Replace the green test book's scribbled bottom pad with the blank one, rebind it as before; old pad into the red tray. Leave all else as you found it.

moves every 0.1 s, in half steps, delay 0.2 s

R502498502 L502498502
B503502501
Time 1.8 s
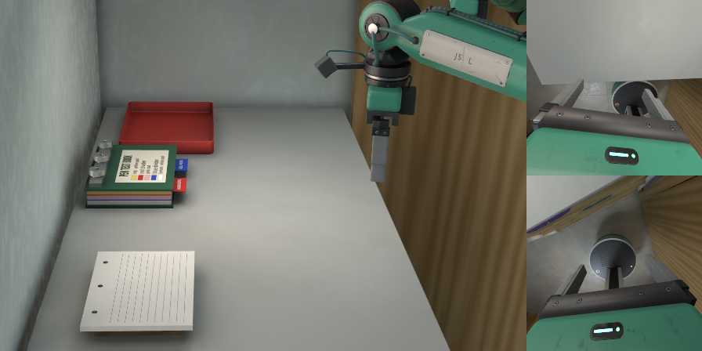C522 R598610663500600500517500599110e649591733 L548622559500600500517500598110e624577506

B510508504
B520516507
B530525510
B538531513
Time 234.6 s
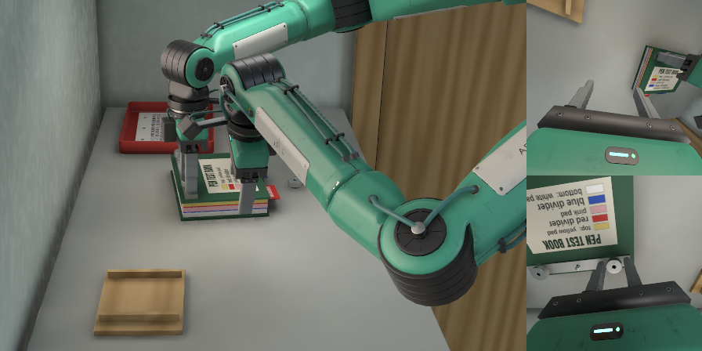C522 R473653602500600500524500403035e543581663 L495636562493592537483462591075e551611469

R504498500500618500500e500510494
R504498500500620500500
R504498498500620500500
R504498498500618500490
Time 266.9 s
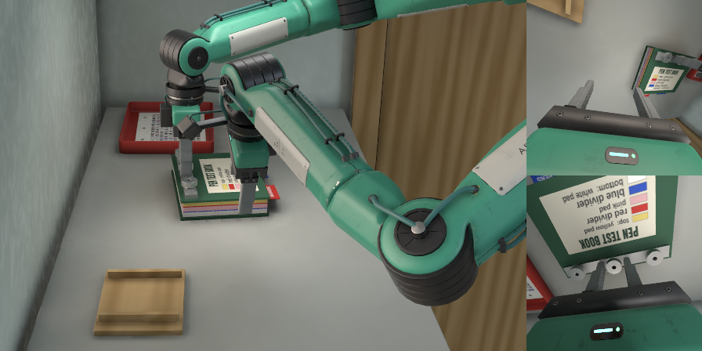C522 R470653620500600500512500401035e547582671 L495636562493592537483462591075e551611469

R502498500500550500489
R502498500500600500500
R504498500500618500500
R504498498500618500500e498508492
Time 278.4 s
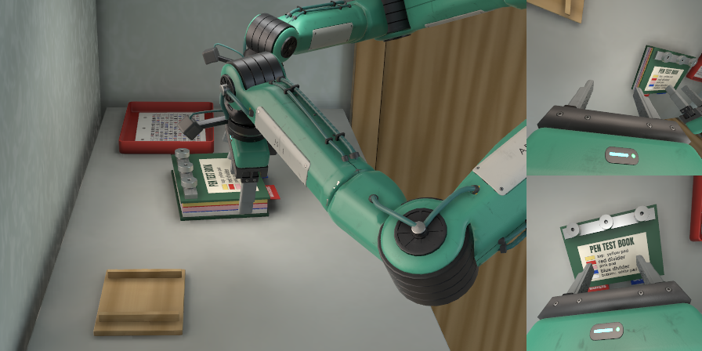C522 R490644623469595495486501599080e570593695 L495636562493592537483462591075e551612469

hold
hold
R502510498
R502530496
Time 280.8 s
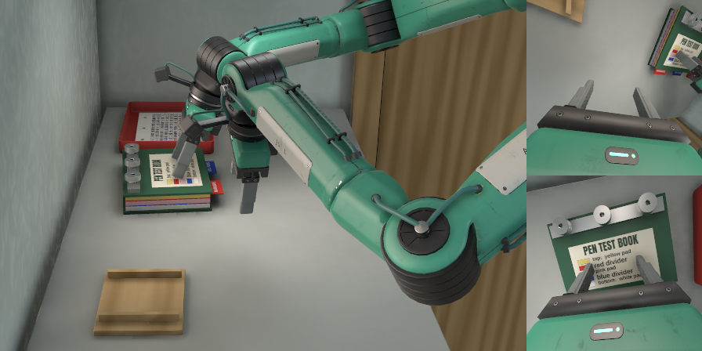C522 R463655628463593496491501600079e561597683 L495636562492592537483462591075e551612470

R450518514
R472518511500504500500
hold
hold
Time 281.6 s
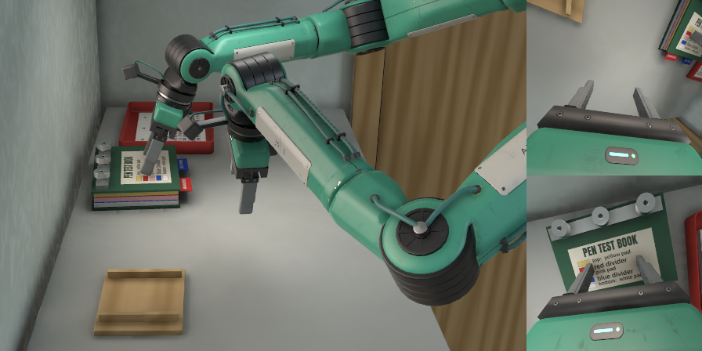C522 R451655630463593498494500600080e554595674 L495636562493592537483462591075e551612470

R510454498e498480510
R514446498e498476514
R536446497e511482528
R564450498e527488545
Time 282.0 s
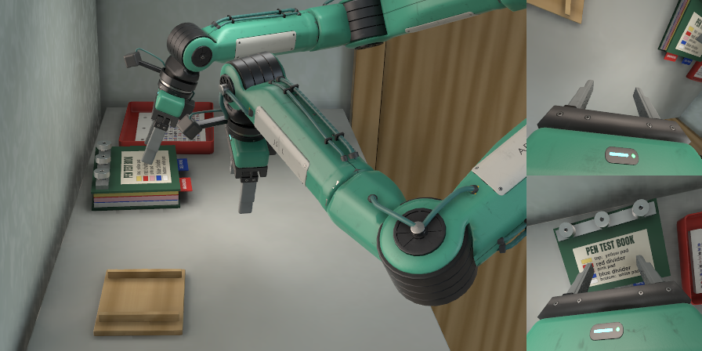C522 R452648631463593498495500600080e554593676 L495636562492592537483462591075e551612469

R580452498
R588458497
R588464495
R584466497
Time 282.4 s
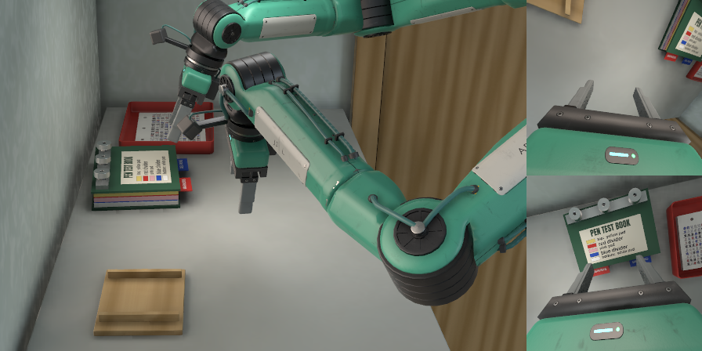C522 R466637630463593498495500600080e560590686 L495636562493592537483462591075e551611469

R570470496500500500500
R552478498
R528490499
hold
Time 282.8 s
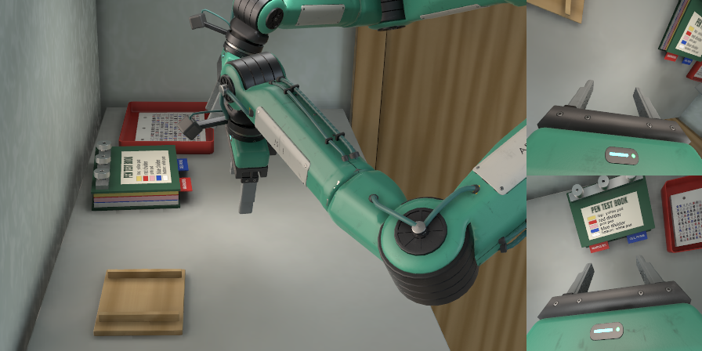C522 R482630630462593498495500600080e568588696 L495636562493592537483462591075e551611469

R502498498
hold
hold
hold
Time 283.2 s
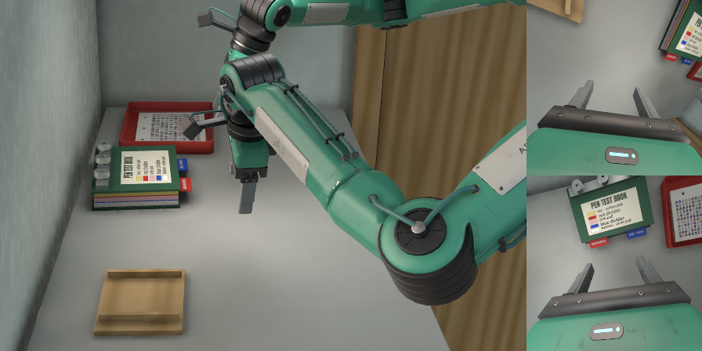C522 R484630630463593498495500600080e570588697 L495636562493593537483462591075e551611470

hold
hold
hold
hold
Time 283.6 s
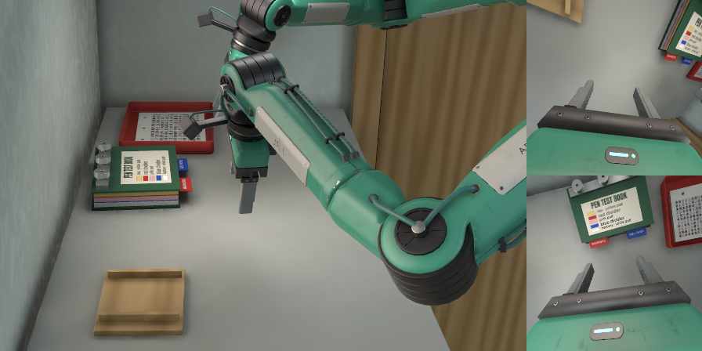C522 R484630630463593498495500600080e570588697 L495636562493592537483462591075e551611470

hold
hold
hold
hold
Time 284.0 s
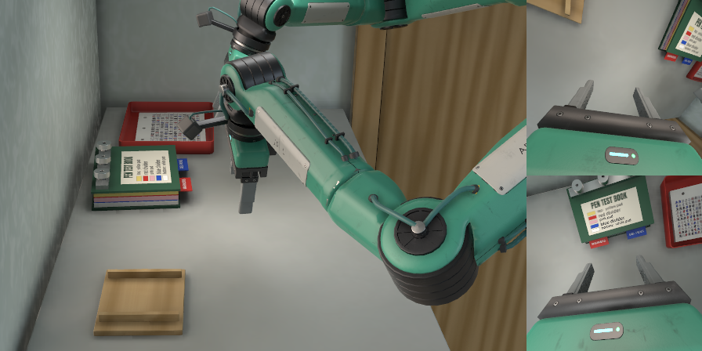C522 R484630630463593498495500600080e570588697 L495636562493592537483462591075e551611470

done
